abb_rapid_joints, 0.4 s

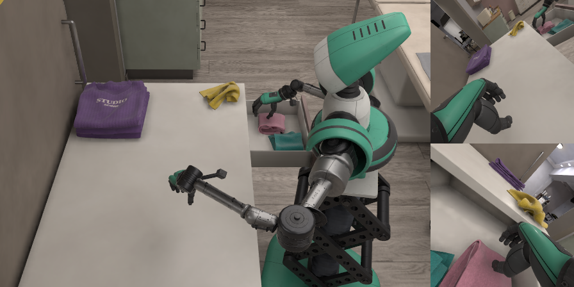R joints -24 25 33 102 72 -48 -50, 365 -465 727, 23 4 -97, 95 18 23, 43, tips 15 18 125, 21 76 126, 4 76 126, -13 77 122, -28 79 110. L joints 72 78 -66 101 111 -60 -44, 485 302 955, 1 -3 -100, -51 86 -4, 41, tips 15 -19 124, 21 -75 125, 4 -75 125, -13 -75 122, -27 -77 109. Torso joints 253. Base. Camera 134 1310 2139, 19 -72 -67, -97 -26 1
T_ROB_R: MoveAbsJ [-24.0,24.8,33.5,101.6,72.3,-47.7,-50.5], vmax, fine, tool0;
T_ROB_R: g_MoveTo 43.5;
T_ROB_R: Set_thumb [15.0,17.5,124.6];
T_ROB_R: Set_index [20.7,76.1,125.5];
T_ROB_R: Set_middle [3.6,75.8,125.7];
T_ROB_R: Set_ring [-12.7,76.6,121.6];
T_ROB_R: Set_little [-27.6,79.0,109.6];
T_ROB_L: MoveAbsJ [71.8,78.2,-66.3,101.3,111.2,-60.3,-44.0], vmax, fine, tool0;
T_ROB_L: g_MoveTo 40.7;
T_ROB_L: Set_thumb [15.1,-18.9,124.1];
T_ROB_L: Set_index [21.0,-74.5,125.5];
T_ROB_L: Set_middle [4.1,-74.6,125.1];
T_ROB_L: Set_ring [-12.9,-75.0,121.6];
T_ROB_L: Set_little [-27.1,-77.0,109.5];
Set_torso [253.2];
Set_base [0.0,0.0,0.0];

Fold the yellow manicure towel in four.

T_ROB_R: MoveAbsJ [-26.8,33.0,39.1,110.4,71.1,-59.1,-38.7], vmax, fine, tool0;
T_ROB_R: g_MoveTo 45.1;
T_ROB_R: Set_thumb [15.1,16.6,124.6];
T_ROB_R: Set_index [20.7,76.9,125.5];
T_ROB_R: Set_middle [3.6,76.4,125.7];
T_ROB_R: Set_ring [-12.7,77.2,121.5];
T_ROB_R: Set_little [-27.5,79.7,109.5];
T_ROB_L: g_MoveTo 41.0;
T_ROB_L: Set_thumb [15.0,-19.1,124.1];
T_ROB_L: Set_middle [4.5,-74.9,125.0];
T_ROB_L: Set_little [-27.1,-77.1,109.5];
Set_base [0.1,0.0,0.0];
